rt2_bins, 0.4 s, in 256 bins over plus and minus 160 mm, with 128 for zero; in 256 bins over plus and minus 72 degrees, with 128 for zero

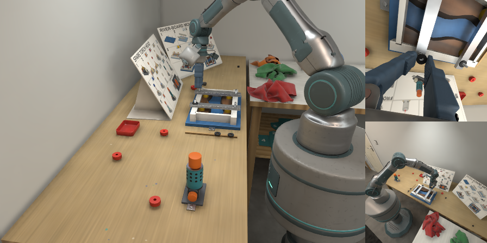R 451 -440 93, 0 17 -99, 5 98 17, 22. Base. Camera 355 831 598, 12 -87 -48, -99 -13 0

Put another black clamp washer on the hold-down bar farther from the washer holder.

0 128 128 123 128 128 128 255 128 128 128
